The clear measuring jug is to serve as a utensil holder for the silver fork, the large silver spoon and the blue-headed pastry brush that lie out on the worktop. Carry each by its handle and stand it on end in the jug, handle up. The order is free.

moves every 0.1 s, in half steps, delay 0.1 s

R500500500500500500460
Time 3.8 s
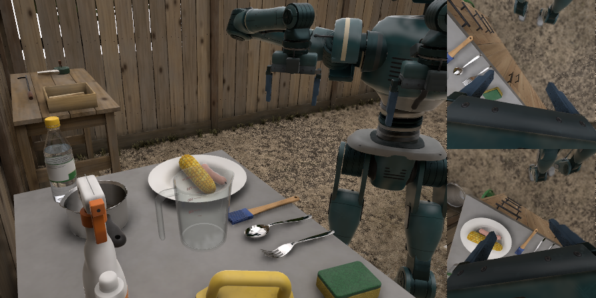C524 R545571486500600500596500472110e514527553 L600564425500600499596500472110e675517420

R498506486497508503460 L519500501
R493516464492520507460 L550500499
R491528444486530510460 L577500500
R489538430483536513460 L590500500
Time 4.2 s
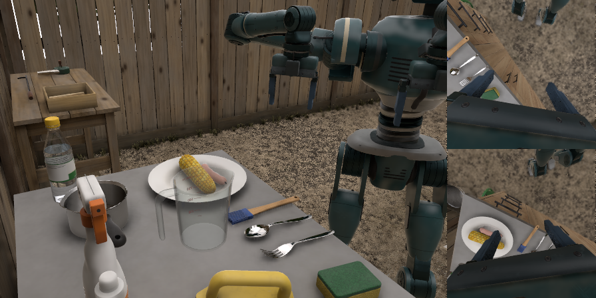C524 R544573481497600496593502463087e512530549 L607564425500600499596500472110e680517419

R487552422482542516460 L590500502
R487564416480548517463e496614403 L584500502
R487572414479548519500e505578419 L561500500
R487578416479546519500e507552433
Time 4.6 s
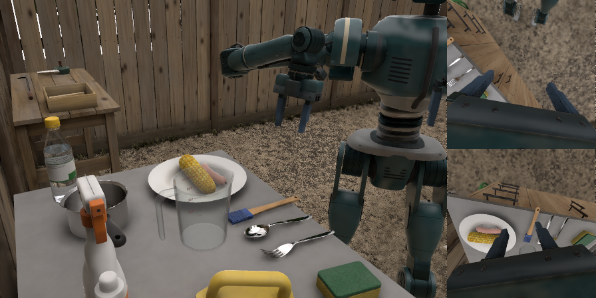C524 R542584465483598486577504436051e508553531 L625564425500600499596500472110e698518418

R486586425481540518500e510542443 L504500501
R486592433484536515500
R490588447487528512500
R495582462490520509500
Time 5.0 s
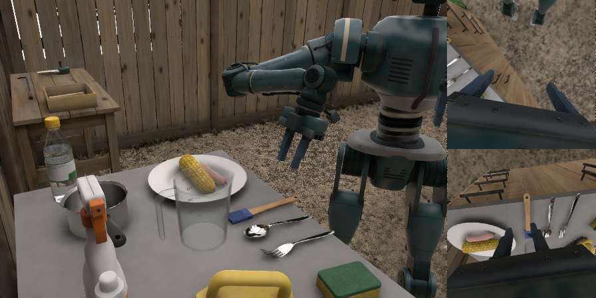C524 R539601450468593481555502417036e510563518 L626564425500600499596500472110e701519418

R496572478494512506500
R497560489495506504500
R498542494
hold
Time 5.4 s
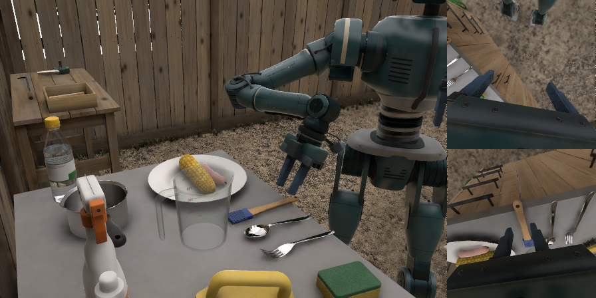C524 R539615445463591480548500412036e513571515 L626564425500600499596500472110e701519418

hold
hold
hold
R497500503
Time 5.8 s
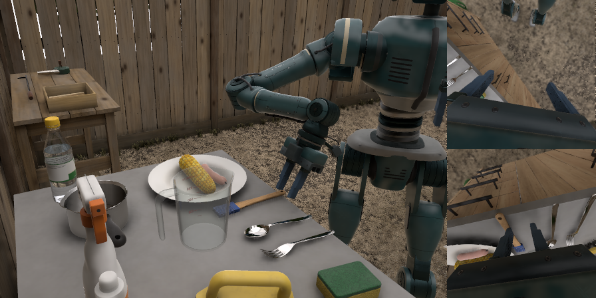C524 R539616445463591480548500412036e514572515 L626564425500600499596500472110e701519418

R485500513
R472500525
R464500532
R466500531
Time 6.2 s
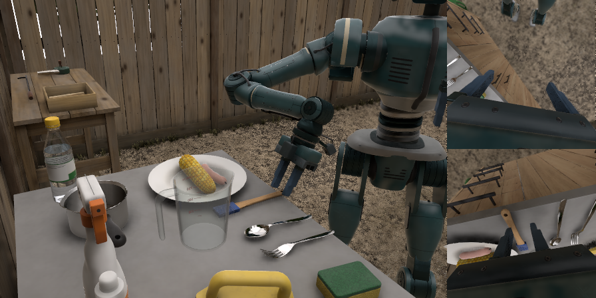C524 R535616448463591480548500412036e512569519 L626564425500600499596500472110e701519418

R477500520
hold
hold
hold
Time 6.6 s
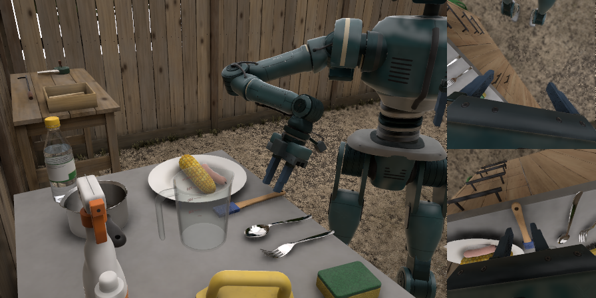C524 R531616452463591479549500413036e510564525 L626564425500600499596500472110e701519418

R498516499
R493532498
R493534498500498500500
R495526497
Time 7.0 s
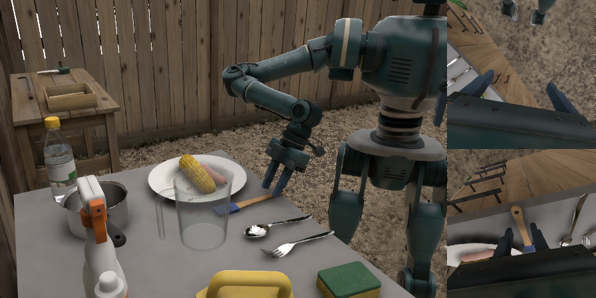C524 R530621451463591480548500413036e510565526 L626564425500600499596500472110e701519418

R498514499
hold
hold
R500502500500500500464 L500500500
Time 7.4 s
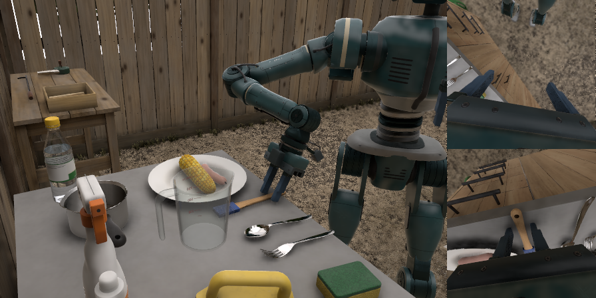C524 R530623451463591479549500413036e511566526 L627564425500600499596500472110e701519418

hold
hold
L500500500
hold
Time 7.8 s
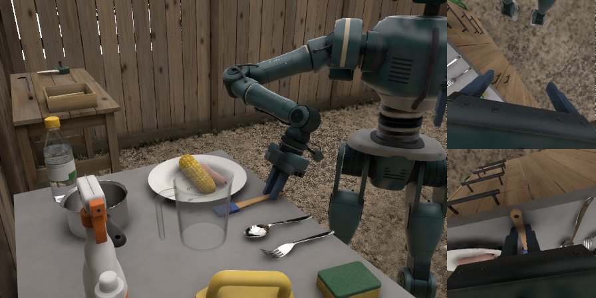C524 R530623451463591479549500413016e511566526 L627564425500600499596500472110e701519418

hold
R500502500
R502498493
R508492485
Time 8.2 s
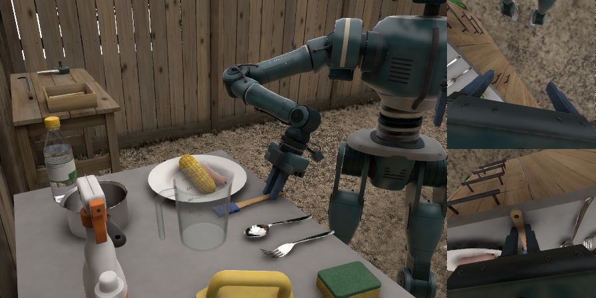C524 R530623451463591479549500413016e511566526 L627564425500600499596500472110e701519418

R509470487499502498500
R505442494499504496500
R502418501497508490500
R502402501495512483500
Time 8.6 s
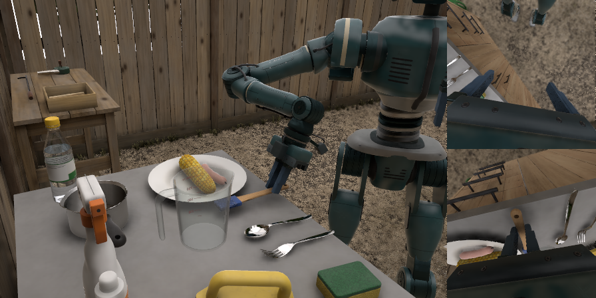C524 R531615449465591479547499412016e511566524 L627564425500600499596500472110e701519418

R500388500494520473500
R499380496491526465500
R494376494489532457500
R491376490487536452500
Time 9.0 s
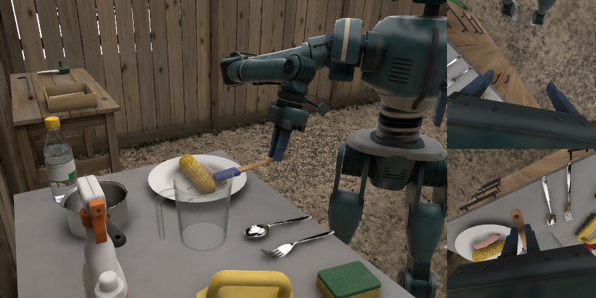C524 R531592449481596479532486406016e508557525 L627564425500600499596500472110e701519418

R485378486488540447500
R479380479487542443500
R471392473484542442500
R464402465485542444500
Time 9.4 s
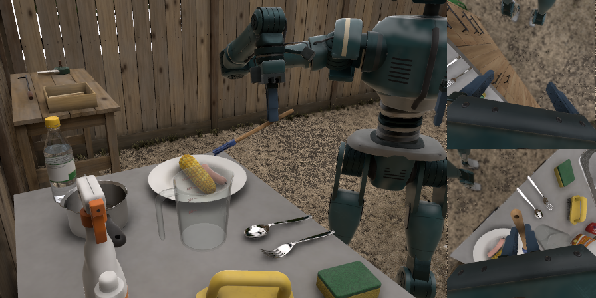C524 R527566445512595471495472404016e507552525 L627564425500600499596500472110e701519418

R456412457485544444500
R446424447485544444500
R435436438484544442500
R427448430485542444500
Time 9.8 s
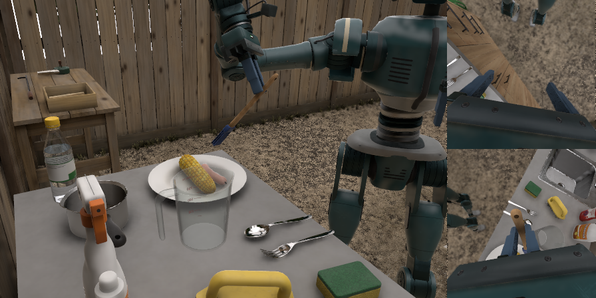C524 R517548436537581454454473415016e508551520 L627564425500600499596500472110e701519418

R418466422486540448500
R415480419489538451500
R420496422490534459500
R429506432492528467500
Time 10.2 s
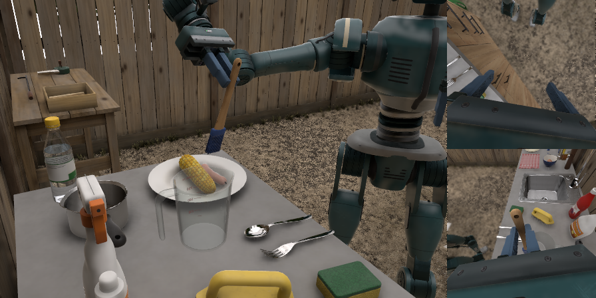C524 R501541420549559436426490433016e509552507 L627564425500600499596500472110e701519418

R444518448495520476500
R459524460495514485500
R478520477498508494500
R491510492
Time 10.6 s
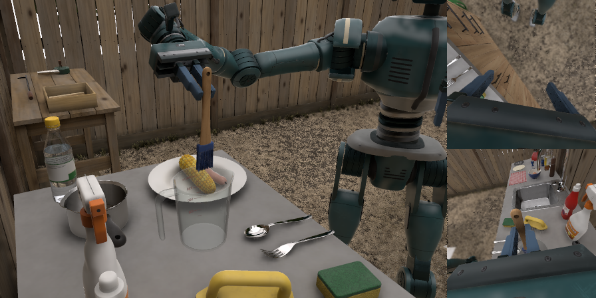C524 R490544410549548427417500444016e512550498 L627564425500600499596500472110e701519418

R498502501501502502500
hold
hold
R504528493505500503500
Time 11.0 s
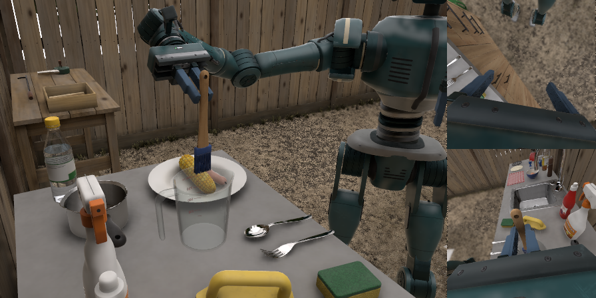C524 R490545410548548427417500445016e512550497 L627564425500600499596500472110e701519418

R509560487510500505500
R513588479513500509500
R514598477516500510500
R515602474516500512500
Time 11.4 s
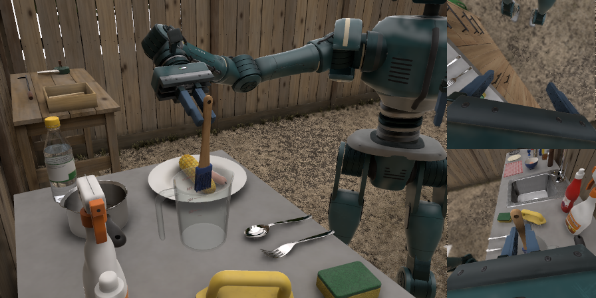C524 R492558407546556431417500445016e513554498 L627564425500600499596500472110e701519418

R514598477516500512500
R513588481514500510500
R510574484512500507500
R507554488508500506500
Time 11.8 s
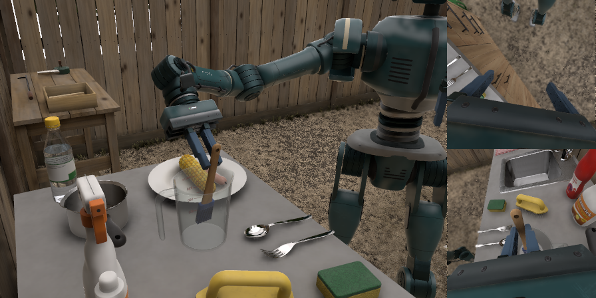C524 R495578402541566437417500445016e514559496 L627564425500600499596500472110e701519418

R506540492507500504500
R503522495
hold
hold
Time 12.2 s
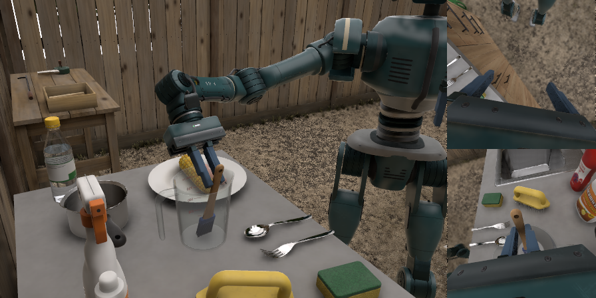C524 R495585400540569440417500445016e516561494 L627564425500600499596500472110e701519418

hold
hold
R500498500500500500514
hold
